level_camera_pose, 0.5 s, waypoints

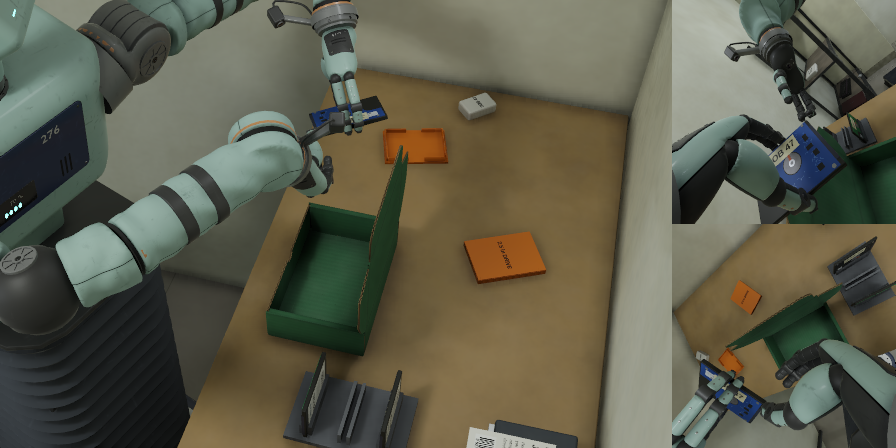R -18 884 911, 14 25 96, 22 94 -28, 30, tips 12 18 104, 17 61 105, 3 60 105. L 16 896 992, 15 95 -29, -19 31 93, 64, tips 12 -2 106, 17 -78 107, 3 -79 105. Base. Camera 1211, 0 75 66, 100 0 0
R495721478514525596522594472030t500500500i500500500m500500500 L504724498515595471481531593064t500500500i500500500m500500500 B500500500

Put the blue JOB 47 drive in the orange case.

R495721477514525596522594473030 L504724498514595471481531593049t503463494i499525499m500513499
